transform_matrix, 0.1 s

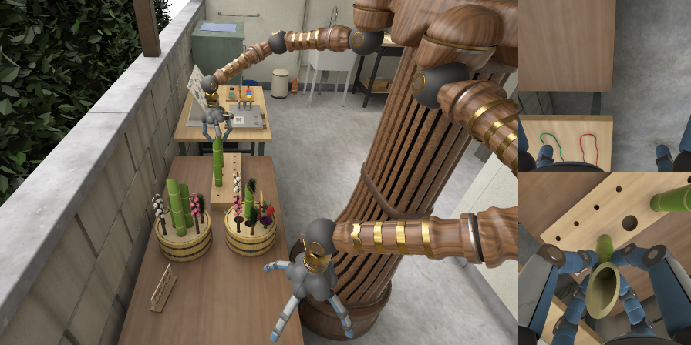R 682 -361 229, -11 9 -99, 99 12 -10, 33, tips 0 -25 179, 26 0 179, 0 27 179, -27 0 179. L 429 518 227, 0 0 -100, -73 -69 0, 195, tips 0 136 159, 138 0 162, 0 -138 162, -138 0 162. Base. Camera 633 910 1004, -11 -78 -62, -99 10 5
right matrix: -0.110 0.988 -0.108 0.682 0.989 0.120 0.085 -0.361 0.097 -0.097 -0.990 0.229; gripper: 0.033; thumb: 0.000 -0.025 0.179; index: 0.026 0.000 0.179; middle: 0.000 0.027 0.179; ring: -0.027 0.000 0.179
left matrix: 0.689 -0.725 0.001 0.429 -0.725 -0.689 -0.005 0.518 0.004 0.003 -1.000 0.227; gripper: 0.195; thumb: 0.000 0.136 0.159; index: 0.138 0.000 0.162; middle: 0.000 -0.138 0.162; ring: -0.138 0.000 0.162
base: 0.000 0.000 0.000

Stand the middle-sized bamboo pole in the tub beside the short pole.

right matrix: -0.111 0.988 -0.108 0.682 0.989 0.120 0.086 -0.360 0.097 -0.097 -0.990 0.230; gripper: 0.018; thumb: 0.000 -0.016 0.174; index: 0.014 0.000 0.173; middle: 0.000 0.013 0.172; ring: -0.014 0.000 0.173
left matrix: 0.689 -0.725 0.001 0.428 -0.725 -0.689 -0.005 0.518 0.005 0.003 -1.000 0.228; index: 0.138 0.001 0.162; ring: -0.137 0.000 0.161
